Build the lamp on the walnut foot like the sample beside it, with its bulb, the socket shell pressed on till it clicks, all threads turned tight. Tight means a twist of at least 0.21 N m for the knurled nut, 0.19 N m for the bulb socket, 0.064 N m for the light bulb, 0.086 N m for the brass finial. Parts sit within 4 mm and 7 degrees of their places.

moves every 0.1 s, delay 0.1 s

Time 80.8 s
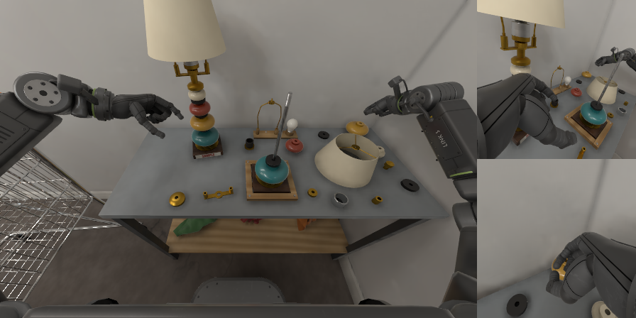C548 R617585386459579546575499566016t513519592i515559592m505536562r492534555l482533550e614573277 L460557331574561473459508409039t513496605i512426605m506464562r492466555l482467550e377562266 E500548

R495543528498504499500t500491499
R497532523499504500500
R498518515
Ri500501500
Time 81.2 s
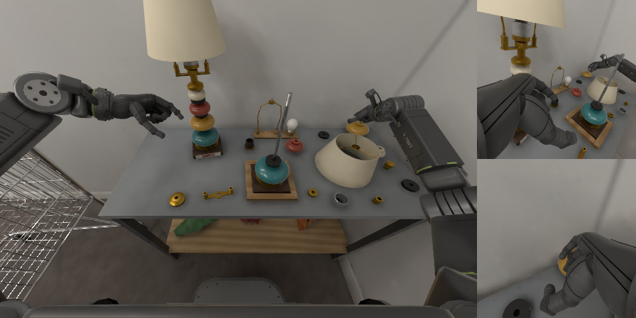C548 R617597394461580546577501564029t513511591i513568592m505536562r492534555l482533550e608576284 L460557331574561473459508409039t513496605i512426605m506464562r492466555l482467550e377562265 E500548

hold
hold
hold
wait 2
R501499499
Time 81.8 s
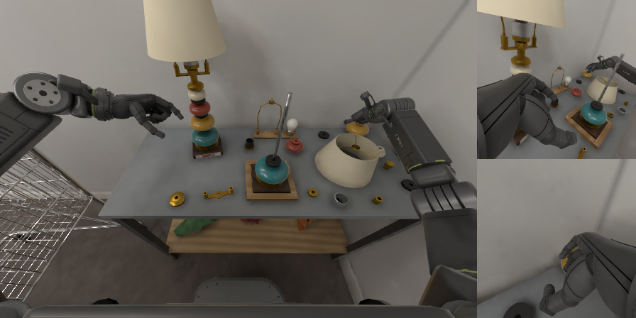C548 R617597395462580546578501563029t513510591i513569592m505536562r492534555l482533550e607576285 L460557331574561472459508409039t513496605i512426605m506464562r492466555l482467550e377562265 E500548

R501499500
hold
hold
hold
hold
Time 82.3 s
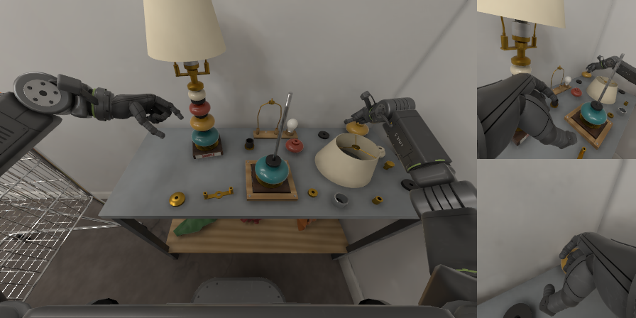C548 R617597395462580546578501563029t513510591i513569592m505536562r492534555l482533550e607576285 L460557331574561472459508409039t513496605i512426605m506464562r492466555l482467550e377562265 E500548

B500494500
B501480500
R501500499501500500500 B502465500
R505502499 B503458500
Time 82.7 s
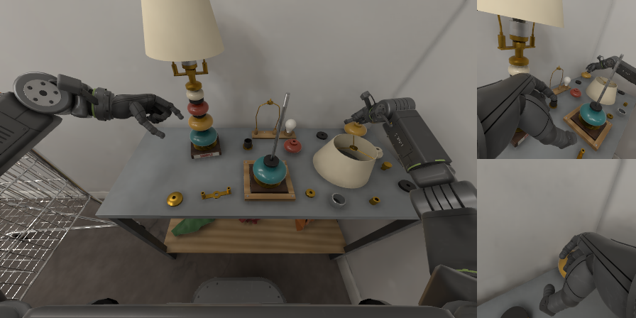C548 R618597395462580546578500563030t513510591i513569592m505536562r492534555l482533550e609576286 L460557331575560473460509409039t513496605i512426605m506464562r492466555l482467550e379562266 E500548

B502462500
B502477500
hold
hold
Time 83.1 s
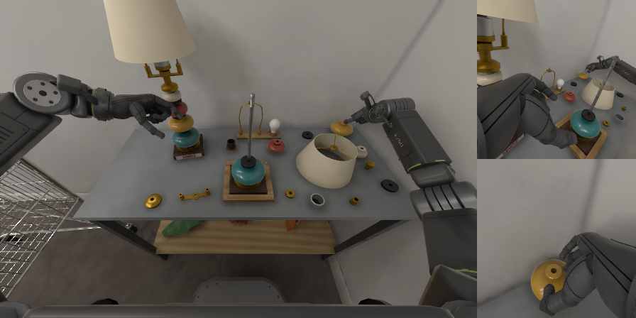C548 R616598395462580547578500563030t513510591i513569592m505536562r492534555l482533550e605576285 L459556331574561472459508409039t513496605i512426605m506464562r492466555l482467550e375562265 E500548

hold
hold
hold
hold
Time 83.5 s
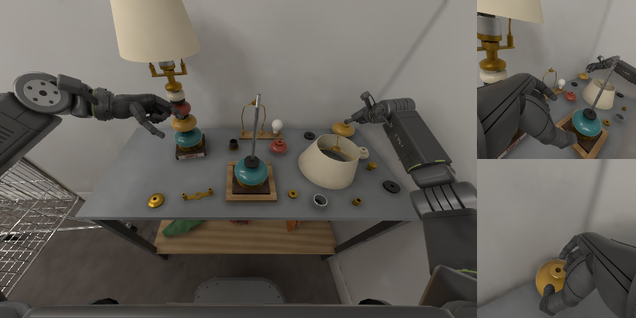C548 R617597395462580547578500563030t513510591i513569592m505536562r492534555l482533550e606576285 L460557331574561472459508409039t513496605i512426605m506464562r492466555l482467550e376562265 E500548

hold
hold
hold
hold
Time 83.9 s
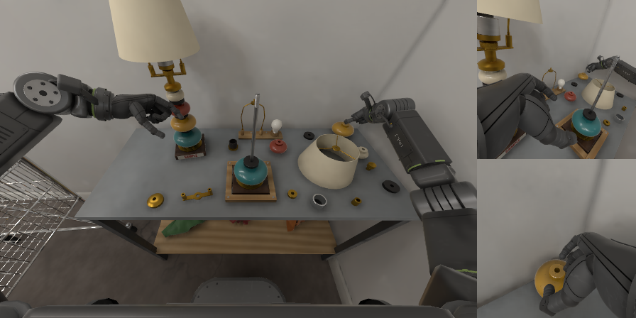C548 R617597395462580547578500563030t513510591i513569592m505536562r492534555l482533550e607576285 L460557331574561472459509409039t513496605i512426605m506464562r492466555l482467550e377562265 E500548

R506507507
R511515515500501500500
R512522518
R510526515
R506526509
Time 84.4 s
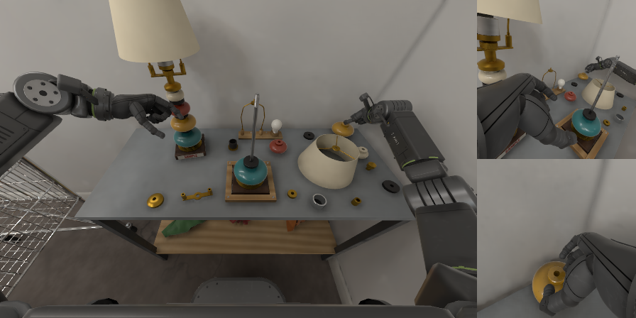C548 R620602399462580547578500563030t513510591i513569592m505536562r492534555l482533550e602575291 L460557331574561473459508409039t513496605i512426605m506464562r492466555l482467550e377562265 E500548

R503523504
R501516501
hold
R500503499
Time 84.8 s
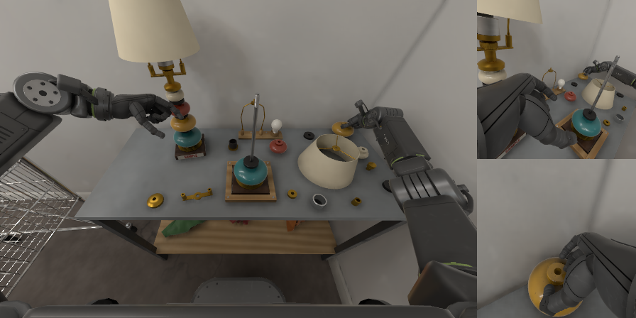C548 R621609401462580547578500563029t513510591i513569592m506536562r492534555l482533550e599575293 L460557331574561473459509409039t513496605i512426605m506464562r492466555l482467550e377562265 E500548

Rt500503500i500497500
Rt500506499i500495500
Ri500495500
Ri501495500
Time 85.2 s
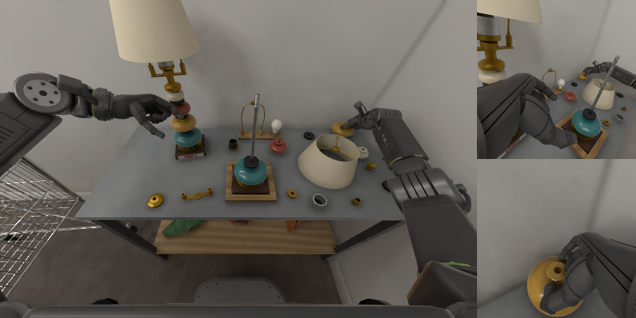C548 R621609402463580547578500562024t513514591i513565592m506536561r492534555l482533550e599575293 L460557331575561473459509409039t513496605i512426605m506464562r492466555l482467550e377562266 E500548

Ri501495500
Rt501501500i501495500
Rt500496500i500495500
Ri500495500
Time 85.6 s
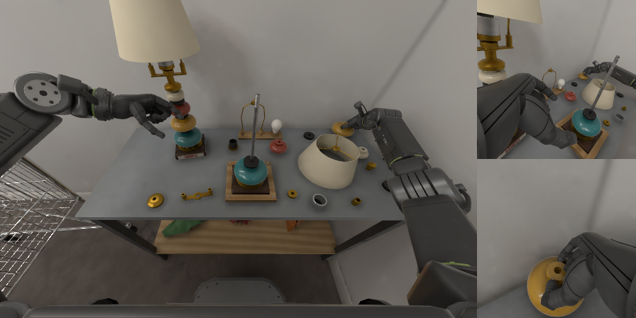C548 R621609402463580547578500562019t514516590i514559592m506536561r492534555l482533550e599575293 L460557331575561472459509409039t513496605i512426605m506464562r492466555l482467550e377562266 E500548

Rt500505499i501494498r500500499l500500499
Rt501514497i502489494m500500498r500500498l500500498
Rt502518495i503485492m500500497r500500497l501500498
Rl501500498
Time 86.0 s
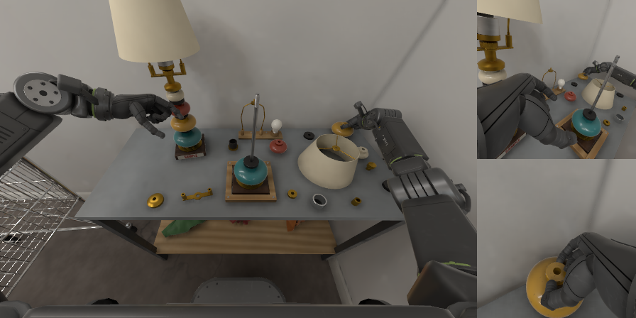C548 R621609402463580547578500562017t514517590i514556591m506536560r492534554l482533549e599575293 L460557331575561472459509409039t513496605i512426605m506464562r492466555l482467550e377562266 E500548

R500499498t501518494i503484492m500500497r500500498l501500498
R500491499r500500498l500500498
R500482499m500500497r500500498l500500498
R500476499t500512496i502487494r500500498l500500498
